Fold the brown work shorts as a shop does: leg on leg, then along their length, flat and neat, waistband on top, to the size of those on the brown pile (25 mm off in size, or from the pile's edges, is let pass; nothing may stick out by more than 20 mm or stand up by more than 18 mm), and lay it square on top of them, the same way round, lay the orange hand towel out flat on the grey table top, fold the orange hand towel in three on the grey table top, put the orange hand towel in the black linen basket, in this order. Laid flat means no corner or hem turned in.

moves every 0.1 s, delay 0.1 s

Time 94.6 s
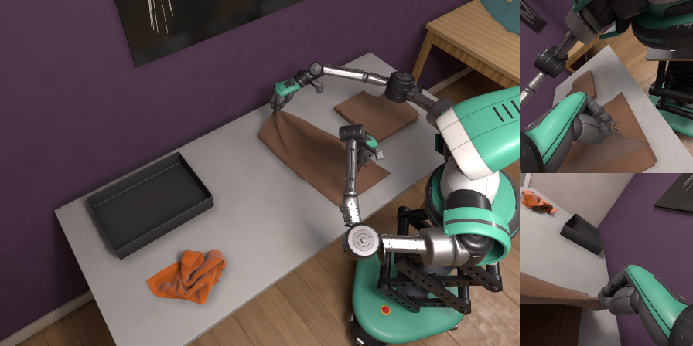C553 R516789547471595490410469468000t513541625i522550626m505552626r488547622l473549609e631751541 L588771464497600497425496435000t513462625i522451625m503451627r487452622l472451609e568747374

R506506505 L511511508e501506504
R507507505500499501500 L511512507e501506504
R506506504500499501500 L511511507500500499500e501505504
R506507504500499502500 L510512506
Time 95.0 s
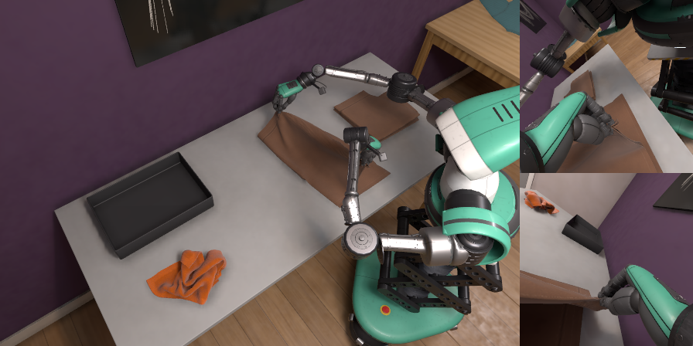C553 R519792549470595489411468467000t513541625i522550626m505552626r488547622l473549609e634753542 L593776468497600498424496435000t513462625i522451625m503451627r487452622l472451609e568750376

R506507504499499502500 L510512506
R506507505 L510510507501500500500
R505506504499499501500 L509509506
R505505503 L508510505
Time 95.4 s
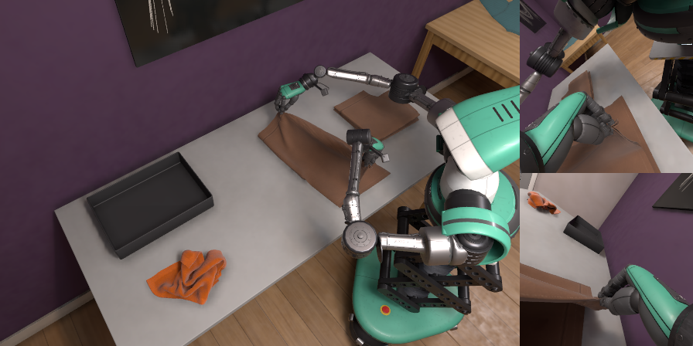C553 R521795551468594487412465466000t513541625i522550626m505552626r488547622l473549609e637756543 L597781471498600498424497435000t513462625i522451625m503451627r487452622l472451609e569753379

R505505503500499501500 L508510505501500499500
R504505503500499501500 L508508505
R503503502 L505504503
hold
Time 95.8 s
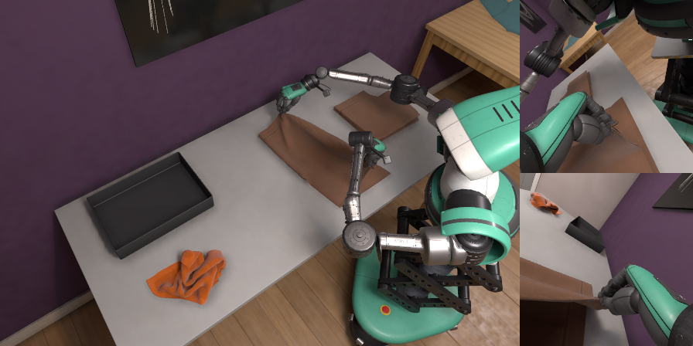C553 R523797552467593487413464465000t513541625i522550626m505552626r488547622l473549609e638757543 L600784473499600499424498435000t513462625i522451625m503451627r487452622l472451609e569755380

hold
hold
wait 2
R503502502500500501500 L504503502
R506505503500499501500 L508507504
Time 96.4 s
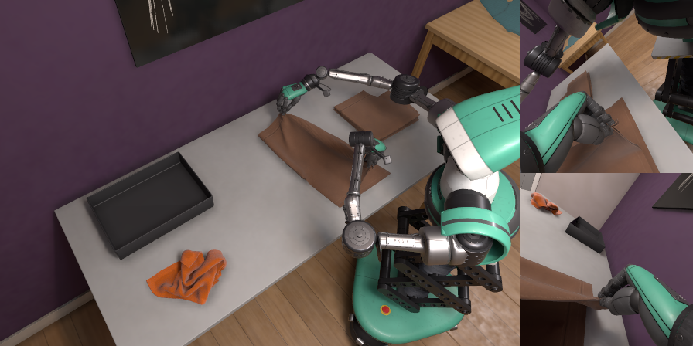C553 R523797552467593487413464465000t513541625i522550626m505552626r488547622l473549609e638757544 L600785473499600499424498434000t513462625i522451625m503451627r487452622l472451609e569755380

R509507504499499501500 L512511505
R509508504499499502500 L513512506
R510509505499499502500 L514514507501500499500
R511510505499498502500 L515515508
